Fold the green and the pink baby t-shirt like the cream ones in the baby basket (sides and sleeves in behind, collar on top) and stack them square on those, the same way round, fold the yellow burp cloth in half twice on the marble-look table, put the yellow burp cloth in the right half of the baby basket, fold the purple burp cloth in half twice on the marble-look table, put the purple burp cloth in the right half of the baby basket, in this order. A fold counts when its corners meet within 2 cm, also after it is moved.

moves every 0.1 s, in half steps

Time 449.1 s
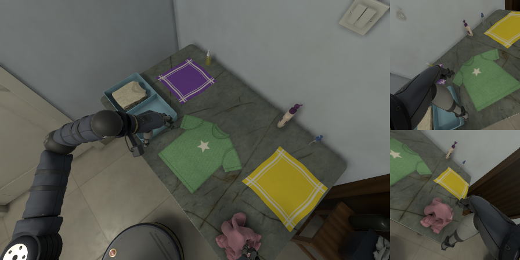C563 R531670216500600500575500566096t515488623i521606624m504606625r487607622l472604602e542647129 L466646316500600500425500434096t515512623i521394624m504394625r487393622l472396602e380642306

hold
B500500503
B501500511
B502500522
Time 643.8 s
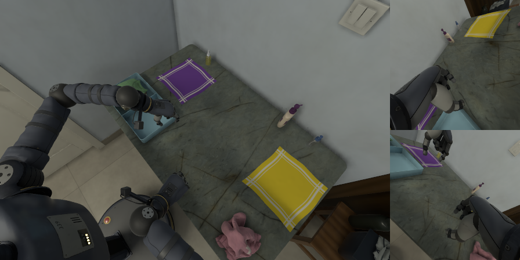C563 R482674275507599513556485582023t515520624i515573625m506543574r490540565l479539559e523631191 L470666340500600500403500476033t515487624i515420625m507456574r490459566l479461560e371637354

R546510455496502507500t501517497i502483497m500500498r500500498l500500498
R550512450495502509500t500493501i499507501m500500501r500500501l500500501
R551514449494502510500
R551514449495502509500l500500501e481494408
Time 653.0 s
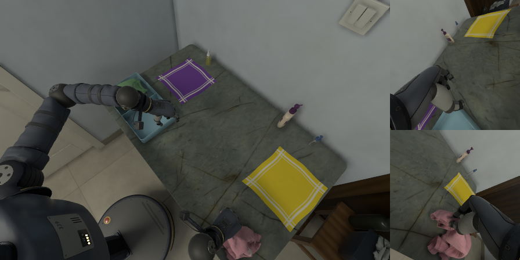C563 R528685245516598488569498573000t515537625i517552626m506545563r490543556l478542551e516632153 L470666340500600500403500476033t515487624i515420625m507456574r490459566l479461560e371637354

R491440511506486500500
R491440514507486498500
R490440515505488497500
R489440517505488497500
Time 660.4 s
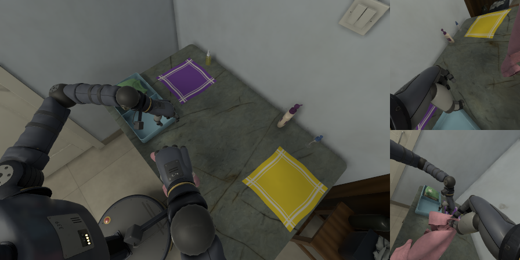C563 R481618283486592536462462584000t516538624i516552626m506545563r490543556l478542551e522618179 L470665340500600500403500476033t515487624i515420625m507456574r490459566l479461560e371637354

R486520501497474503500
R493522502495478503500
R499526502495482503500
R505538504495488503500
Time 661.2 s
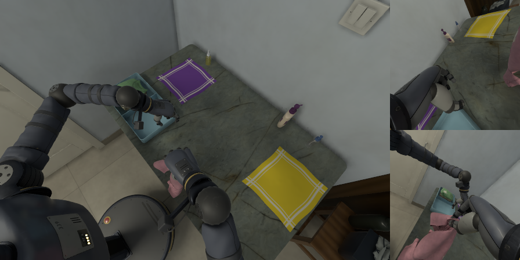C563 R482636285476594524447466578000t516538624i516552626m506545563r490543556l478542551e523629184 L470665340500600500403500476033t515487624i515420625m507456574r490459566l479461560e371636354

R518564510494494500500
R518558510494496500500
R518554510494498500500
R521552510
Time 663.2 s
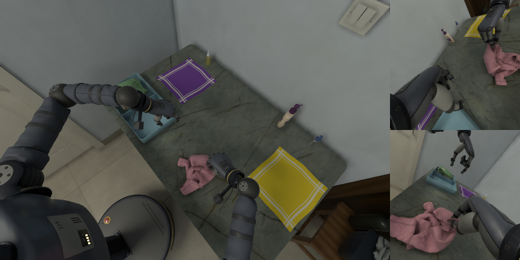C563 R515691300471593521454467582000t516538624i516552626m506545563r490543556l478542551e519655196 L470665340500600500403500476033t515487624i515420625m507456574r490459566l479461560e371637354

R535544514503504503500
R537542515503504503500
R537542515502504501500
R536542517502504501500
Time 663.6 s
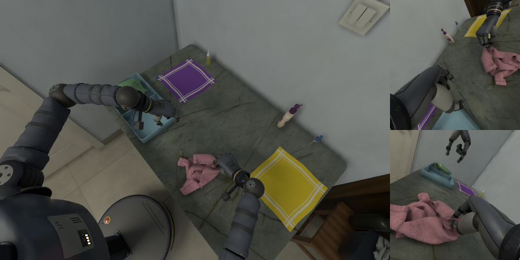C563 R523700303469592524457464583000t515538624i516553626m506545563r490543556l478542551e516659203 L470665340500600500403500476033t515487624i515420625m507456574r490459566l479461560e371637354

R534540516502504501500
R532536514502504501500
R529532512502504501500
R521524510
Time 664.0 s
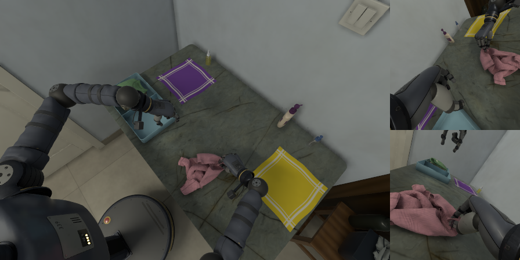C563 R530708306468591526460463584000t515538624i516553626m506545563r490543556l478542551e513661212 L470665340500600500403500476033t515487624i515420625m507456574r490459566l479461560e371637354

R515516507502502501500
hold
hold
R501500498
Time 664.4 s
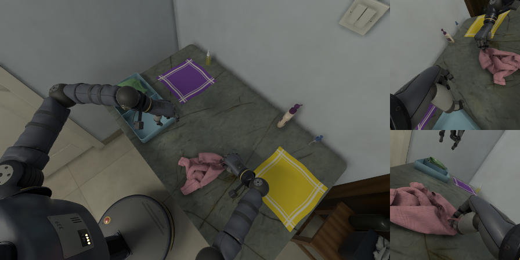C563 R531709307468591526460462584000t515538624i516553626m506545563r490543556l478542551e511661216 L470665340500600500403500476033t515487624i515420625m507456574r490459566l479461560e371637354

hold
hold
hold
L504504495500502497500t500496500i500504500
L508510491501502493500t500493500i500508500
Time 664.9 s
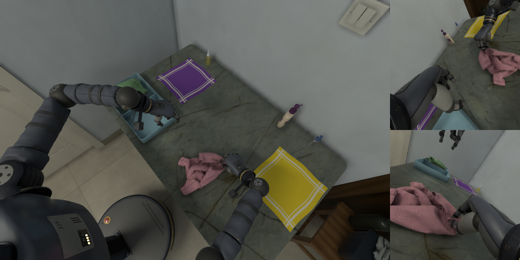C563 R531709307468591526460462584000t515539624i516553626m506545563r490543556l478542551e511661216 L471666339501600500403501476031t515485624i515422625m507456574r490459566l479461560e371637353

L512518486501504490500t501489499i501511499m500500499r500500499l500500499
L517524483502506488500t500498500i500502500m500500501r500501500l501500500
L521528478503508484500t500497500i500503500
L525532474500508482500t500498500r500500501
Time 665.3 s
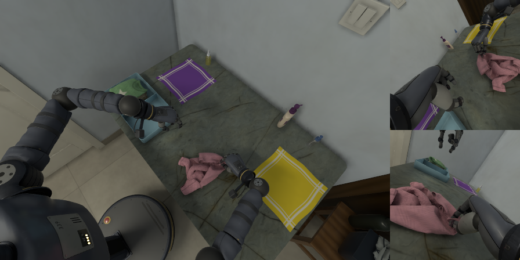C563 R531709307468591526460462584000t515539624i516553626m506545563r490543556l478542551e511661216 L475672335512599501402512481021t515479624i515428625m507457575r490460566l479461560e370641353

L525534474500508482500
L525534474503508481500t501485497i502515497m500500498r500499499l500500499
L525534474503508481500t500499500i500501500m499500500r499500500l499500500
L525532474501508480500t500492499i501508498m500500499r500500499l500500499
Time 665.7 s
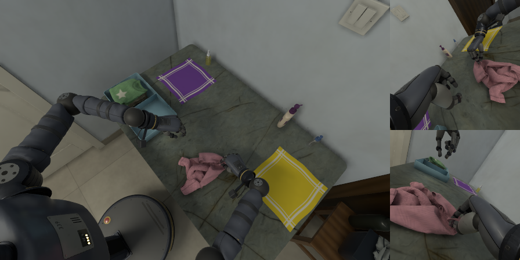C563 R531709307468591526460462584000t515539624i516553626m506545563r490543556l478542551e511661216 L481679329526597501404526488010t516471623i516436624m506457574r490460566l479461559e370648352

L523532475501508480500t499506502i499493502m500500501r500500501l500500501
L525534477501508480500i499495501
L526534475501510480500
L525534474503510481500
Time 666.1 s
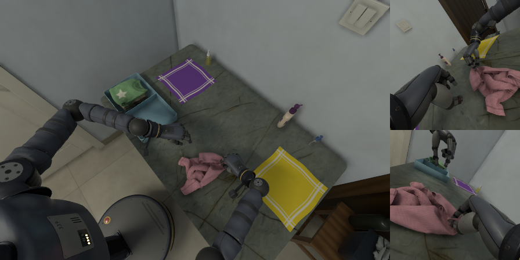C563 R531709307468591526460462584000t515539624i516553626m506545563r490543556l478542551e511661216 L488686324540592500408540495016t515475625i515431625m506457574r490460566l479461560e370657349

L525534474503508481500
L525534474501508480500
L525534477501508480500
L523534475501508483500
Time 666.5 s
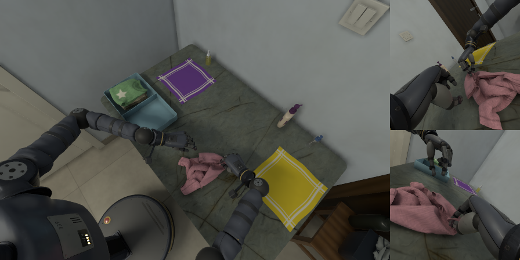C563 R531709307468591526460462584000t515539624i516553626m506545563r490543556l478542551e511661216 L494694318552585498415553501016t515475625i515431625m506457574r490460566l479461560e371667345

L522532477501506483500
L520526480502506486500
L514520486501506490500
L511512491499504492500
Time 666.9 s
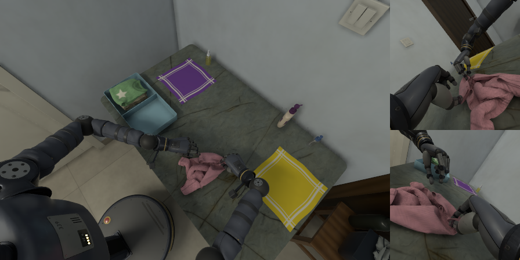C563 R531709307468591526460462584000t515539624i516553626m506545563r490543556l478542551e511661216 L498699314560580496420560505016t515475625i515431625m506457574r490460566l479461560e373675341

hold
L501502498501500498500
hold
hold
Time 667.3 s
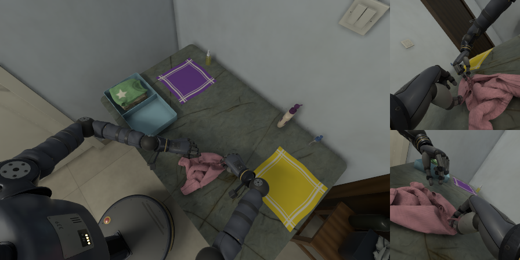C563 R531709307468591526460462584000t515539624i516553626m506545563r490543556l478542551e511661216 L498699313561579496421562506016t515475625i515431625m506457574r490460566l479461560e373677339

L500504500
L503508500
L507512498
L508514496
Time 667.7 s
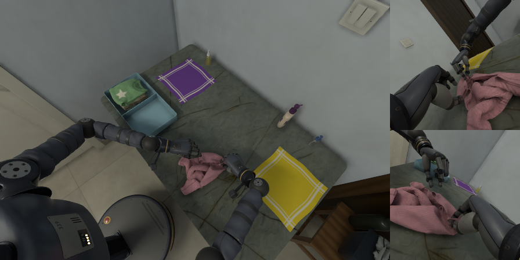C563 R531709307468591526460462584000t515539624i516553626m506545563r490543556l478542551e511661216 L499701313561579496421561506016t515475625i515431625m506457574r490460566l479461560e374678339

L511518496
L513518498
Ri510457470 L515516497
L515514497
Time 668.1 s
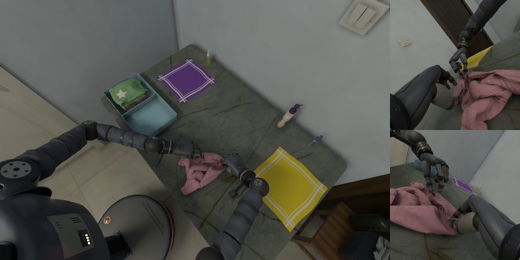C563 R531709307468591526460462584000t515539624i516553626m506545563r490543556l478542551e511661216 L503705313561579496421561506016t515475625i515431625m506457574r490460566l479461560e376680337

L517512496
L515510497
L513506498
L507504498
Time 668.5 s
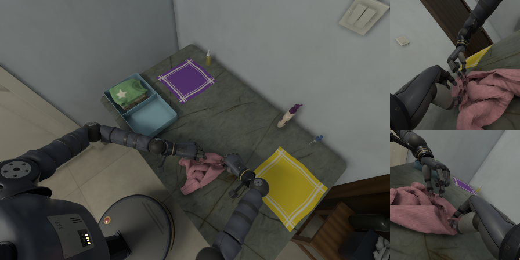C563 R531709307468591526460462584000t515539624i516553626m506545563r490543556l478542551e511661216 L506707312561579496421561506016t515475625i515431625m506457574r490460566l479461560e379681335

L503502500
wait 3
Lt500494500i500504500
Lt500493500i500505500
Lt500493500i500505500
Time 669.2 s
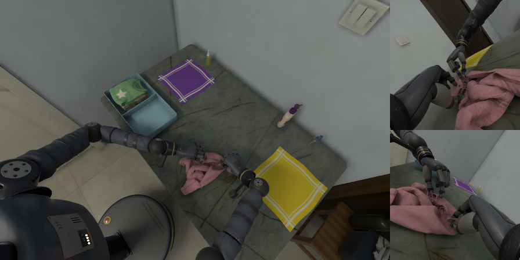C563 R531709307468591526460462584000t515539624i516553626m506545563r490543556l478542551e511661216 L506708312561579496421561506011t515471625i515434626m506457574r490460566l479461560e380681335

Lt500494500i500505500
Lt500495500i500505500
Lt500495500i500505500
Lt500494500i501506500
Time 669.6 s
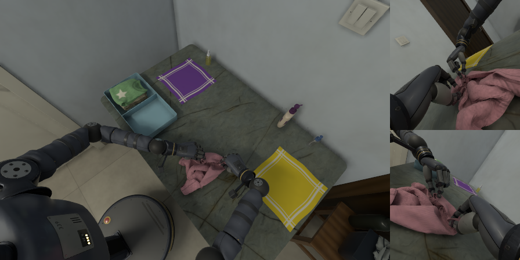C563 R531709307468591526460462584000t515539624i516553626m506545563r490543556l478542551e511661216 L506708312561579496421561506002t515465625i515440626m506457574r490460566l479461560e380681335

Lt500494500i501506500
Lt500494500i501506500
Lt500493500i501506500
Li501506499
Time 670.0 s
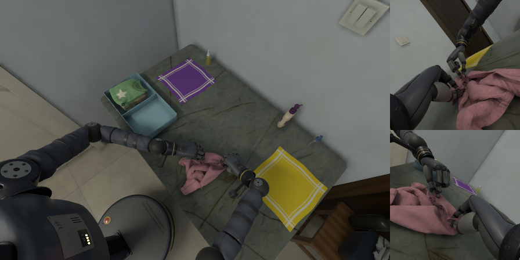C563 R531709307468591526460462584000t515539624i516553626m506545563r490543556l478542551e511661216 L506708312561579496421561505000t515460626i516444626m506457574r490460566l479461560e380681335

Lt500493499i501508498
Lt500492498i500505499
Lt502476492i503521492m500500498r500500498l500500498
Lt504461481i507535481m500500497r500500497
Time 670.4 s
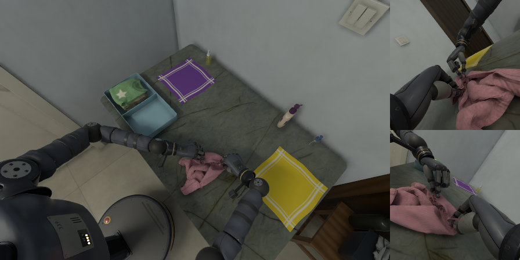C563 R531709307468591526460462584000t515539624i516553626m506545563r490543556l478542551e511661216 L506708312561579496421561505000t515459626i517445626m506456574r490460566l479461560e380681335

Lt506450472i509544471m500500497l501500497
Lm500500497r500500497
Lt506452472m500500497r500500497l501499497
Lm500500497r500500497
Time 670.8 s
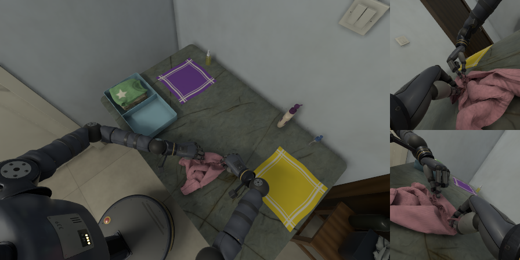C563 R531709307468591526460462584000t515539624i516553626m506545563r490543556l478542551e511661216 L506708312561579496421561506000t515457625i516444627m506456570r490460562l479460556e380681335

Lm500500497r500500497l500500498
Lm500500497r500500497l500500498
Lm500500497l500500498
Lm500500497r500499497l500499498
Lm500500497l500499498
Lm500500497
Lr500499499l500499499
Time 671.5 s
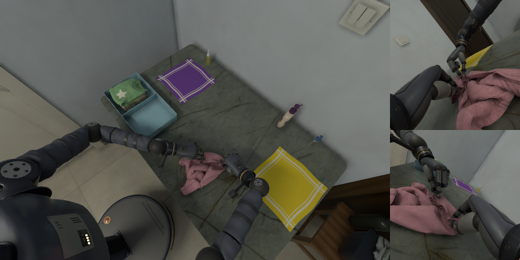C563 R531709307468591526460462584000t515539624i516553626m506545563r490543556l478542551e511661216 L506708312561579496421561506000t515456625i516443627m506455564r490458557l478459551e380681335

Ll500499499
Lr499499499
Lr499499499
Rt506541476i510457471
Rt503529485i506470483m500500502r500499502l500499501 Lr500499500
Rt500503497i501497497m500499507r500498506l501499503
Rt500483500i499519499m500500508r500497507l501497506
Rt499480500i498523499m500500506r500499507l501498507
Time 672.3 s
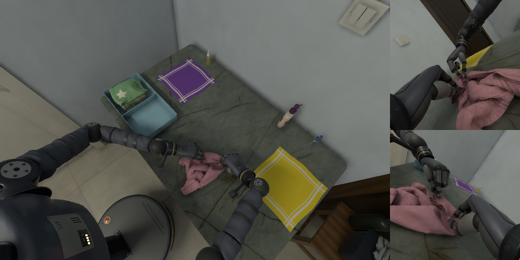C563 R531709307468591526460462584000t515536623i517556625m506544569r490540561l479540554e511661216 L506708312561579496421561506000t515456625i516443627m506455564r490457556l478458551e380681335

Rt499479501i498523500
Rt500492500i499509500m500500502r500501503
Ri500501500m500499503r500500502l500500501
Rt500502500
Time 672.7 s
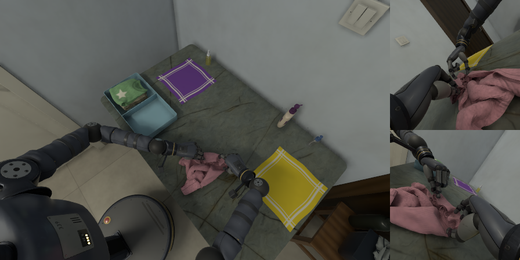C563 R531709307468591526460462584026t515519624i515575625m506543574r490540566l479539559e511661216 L506708312561579496421561506000t515456625i516443627m506455564r490457556l478458551e380681335

Ri500498500
Rt500502500i500500501
Rt501507499i501495500m500500499r500500499l500500499
Rt501512498i501489498m500500497r500500497l501500497
Rt501512498i501488498
Rt499494501i499504501m500500501r500500501l500500501
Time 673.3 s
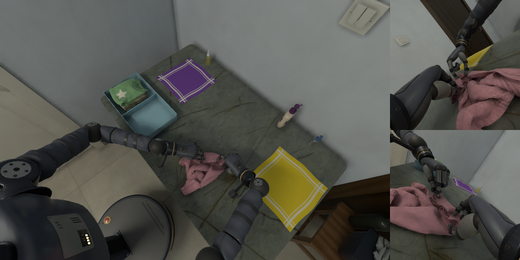C563 R531709307468591526460462584010t516530623i516565624m506543572r490540564l479539557e511661216 L506708312561579496421561506000t515456625i516443627m506455564r490457556l478458551e380681335

Rl500500502
Ri499508501
Rl500500501
hold
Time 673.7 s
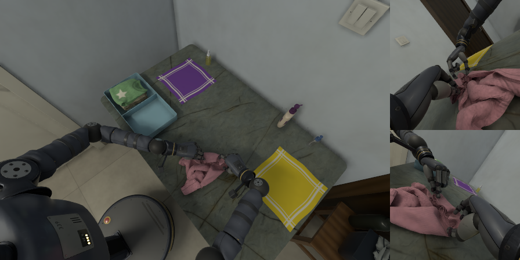C563 R531709307468591526460462584024t515520624i515574625m506543574r490540566l479539559e511661216 L506708312561579496421561506000t515456625i516443627m506455564r490457556l478458551e380681335

R500496500 L500496500497500500500
R500490497500502500500 L500492503496500502500
R501482493498504499500 L499486507495500503500
R502476488498506499500 L498478512492500504500
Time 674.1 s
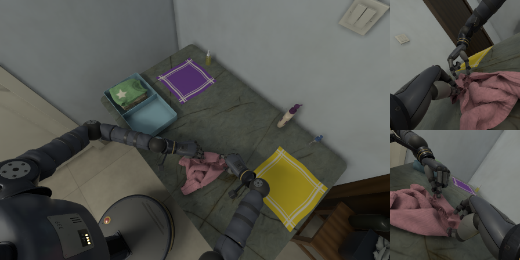C563 R532707306469591526462463585024t515520624i515574625m506543574r490540566l479539559e513661213 L506705313560580493420560503000t515456625i516443627m506455564r490457556l478458551e380679337

R504468485500508500500e518490457 L499472517490500505500
R504464483500510500500e520486451 L497470519489502507500e506444534
R503464481500512500500 L498470521486502507500e504438535
R503466481500512500500 L498474524485500508500e504440529
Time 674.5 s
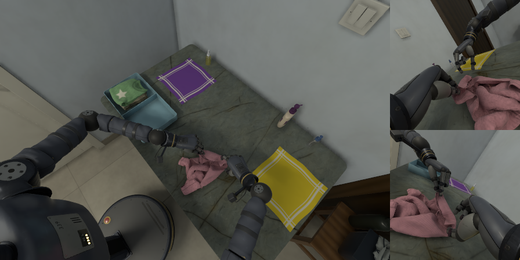C563 R532699302472592529469463588024t515520624i515574625m506543574r490540566l479539559e516659203 L505699317556581485418557498000t515456625i516443627m506455564r490457556l478458551e381668343

R503468481503512500500 L497476526485500508500e504442527
R503468481503514500500 L495476527484500507500e502438525
R502472479503516500500 L495478530484498507500e502436523
R504472477503518500500 L494478532484498507500e503428521
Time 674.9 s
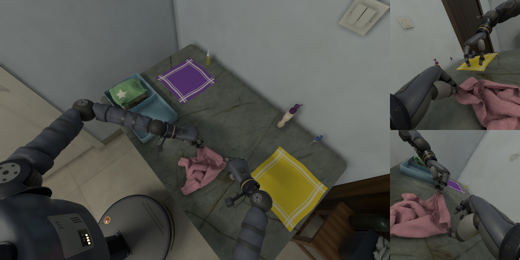C563 R533692298476591533479461590024t515520624i515574625m506543574r490540566l479539559e519656192 L504694323552582475415551491000t515456625i516443627m506455564r490457556l478458551e382655349

R504474477501516498500 L494480532484498507500e507414519
R502474479501516498500 L494480532484498507500
R502474479503516500500 L494482535484498507500
R502476476503516500500 L492482540484496507500
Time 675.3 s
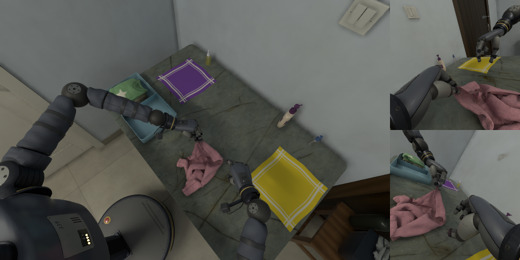C563 R534687293481591537490460591024t515520624i515574625m506543574r490540566l479539559e520653181 L503690330549580466413546483000t515456625i516443627m506455564r490457556l478458551e386633351

R502476476503516500500 L488484545485496508500
R501478474503516500500 L487486547484498510500e527428484
R501480477501516498500 L488488545484498510500e519456487
R501484480501514498500 L489492538485498508500e513474490
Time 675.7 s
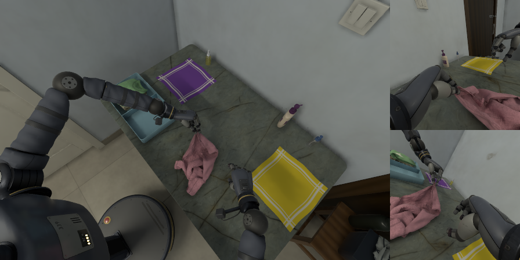C563 R535682288487590541501459591024t515520624i515574625m506543574r490540566l479539559e519649172 L500686340544578457410538476000t515456625i516443627m506455564r490457556l478458551e392616348

R501488483501510498500 L491494532488498505500e507488495
R500492487500508500500 L493496523492498504500e504494498
R499494492502506501500 L496498515495500503500e504496498
hold
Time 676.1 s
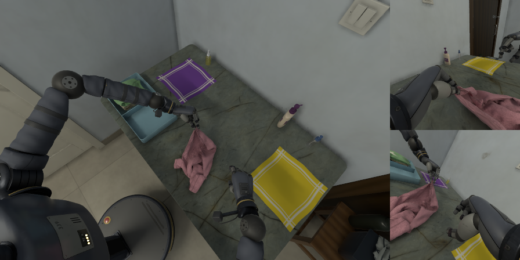C563 R535680286489590543506458590024t515520624i515574625m506543574r490540566l479539559e519647168 L499685344543577452410534474000t515456625i516443627m506455564r490457556l478458551e393614347

R501500498500500500500
L500500500
hold
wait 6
R499500502t500502500
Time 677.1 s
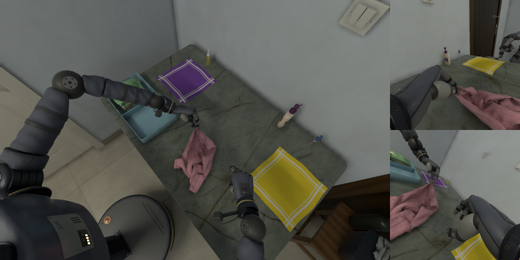C563 R535680286489590542506458591024t515520624i515574625m506543574r490540566l479539559e519647167 L499686344543577452410534474000t515456625i516443627m506455564r490457556l478458551e393614347

R495504506501498498500t500506500i500495500
R491508511501496498500
R486510517503494500500i500495500
R481514523504492498500t501504499i501496499
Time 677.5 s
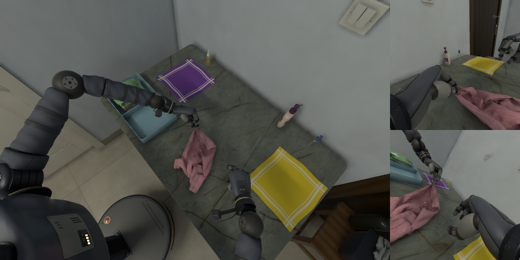C563 R533682289488589544503456590016t515525624i515569625m506543574r490540566l479539559e519649169 L499686344543577452410534474000t515456625i516443627m506455564r490457556l478458551e393614347

R476518529505490497500t501512497i501488497m500500498r500500498l500501498
R473520535505488497500t500503499i500496499m500501500r499500500l500501500
R472522536507486498500t501507498i501492498m500500498r500501498l500501498
R473522535507486498500t499493502i499506502m500500502r500500501l500500501e497524531
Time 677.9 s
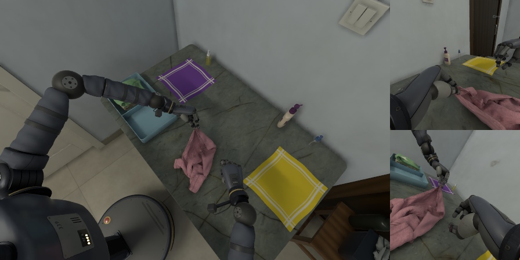C563 R527687296485587546493452588005t516533622i516561623m506544572r490541565l478540558e519655176 L499686344543577452410534474000t515456625i516443627m506455564r490457556l478458551e393614347

R472520534505488497500t500494502
R472520534507488495500
R472522534508488496500
R473522535507488498500t500499500
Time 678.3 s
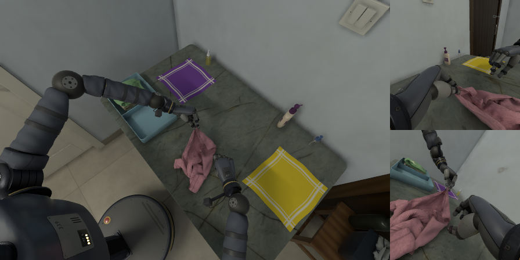C563 R520692304483585549483448584014t515526624i515567625m506543574r490540566l478539559e517660183 L499686344543577452410534474000t515456625i516443627m506455564r490457556l478458551e393614347

R473520535505488497500
R472520536505488497500
R470520535507488498500
R472520534507488498500 Lm500500499
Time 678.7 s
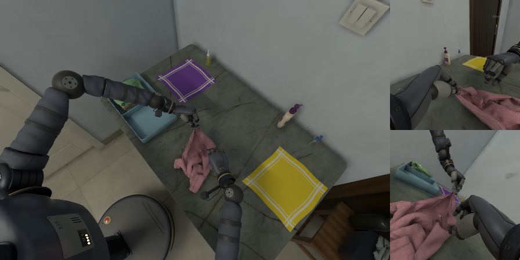C563 R514696312480583551475445579015t515526624i515567625m507543575r490540566l478539559e514667192 L499686344543577452410534474000t515456625i516443627m506455564r490457556l478458551e393614347

R477518530505488497500
R480516527505490497500e490512531
R483512520504494498500
R488508514501496498500
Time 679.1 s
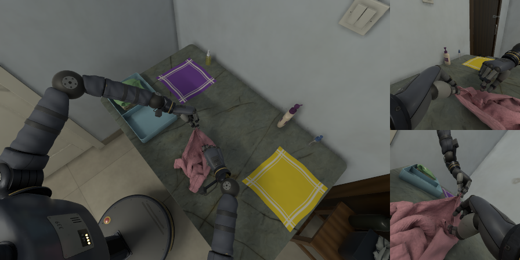C563 R510699318478582553468443576015t515526624i515567625m506543575r490540566l478539559e512670198 L499686344543577452410534474000t515456625i516443627m506455563r490457556l478458551e393614347

hold
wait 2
R500500500
Ri500499500
R497502503498502499500t500506499i500494499m500500499l501500500
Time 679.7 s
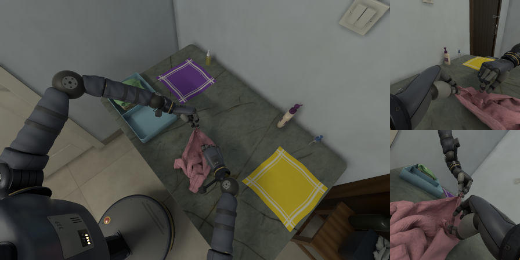C563 R509700318478582552468443576015t515526624i515567625m506543575r490540566l478539559e512670199 L499686344543577452410534474000t515456625i516443627m506455563r490457556l478458551e393614347

R496504505496506499500t500502500i500498500m499500500
R494506508493510499500t501507499i501494499m500500499r500500499
R491510511490512497500t500499500i500502500m500500501r500500501
R490514512487516494500r500500501
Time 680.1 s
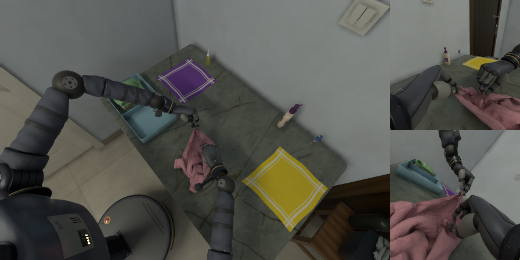C563 R508701320483585549472448581007t516531624i516562625m506543574r490540566l479539559e513668200 L499686344543577452410534474000t515456625i516443627m506455563r490457556l478458551e393614347

R490516512485518496500
R493516512490514497500
R495516509494508498500m500500499r500500499
R496518507
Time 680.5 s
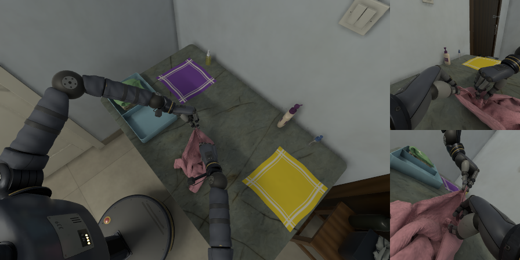C563 R507705322490589544479455587011t515528624i515565625m506543575r490540567l479539559e515662202 L499686344543577452410534474000t515456625i516443627m506455563r490457556l478458551e393614347

R498516509
R498512506
R499508502
R500504500
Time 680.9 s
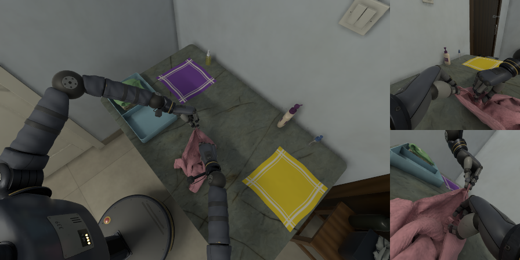C563 R507708323490589543480455587011t515528624i515566625m506544574r490540566l479539559e514663204 L499686344543577452410534474000t515456625i516443627m506455563r490457556l478458551e393614347

R500502500
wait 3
R500500500t500503500i500497500
hold
Rt500503500i500497500
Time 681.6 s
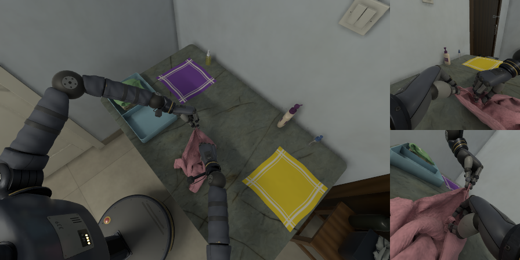C563 R507709323490589544479455587009t515530624i515564625m506543574r490540566l479539559e514664204 L499686344543577452410534474000t515456625i516443627m506455563r490457556l478458551e393614347

Rt500503500i500496500
R500500500
Rt500503500i500496500
Ri501496500
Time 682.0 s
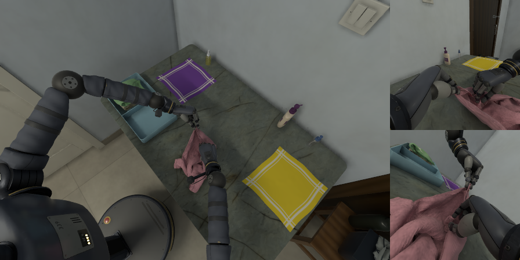C563 R507709323490589544479455587004t515533624i516560625m506543574r490540566l479539559e514664204 L499686344543577452410534474000t515456625i516443627m506455563r490457556l478458551e393614347

Rt500503500i501496500
Ri500496500
Rt500503500i500496500
Rt499503500i500496500
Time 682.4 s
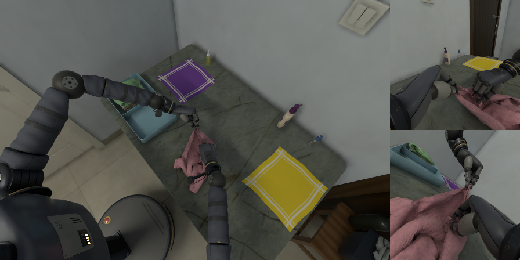C563 R507709323490589544479455587000t516536624i516555625m506543574r490540566l479539559e514664204 L499686344543577452410534474000t515456625i516443627m506455563r490457556l478458551e393614347

Ri501496500
Rt500503500i501495499
Rt500504500i501495499
Rt500505500i500495499
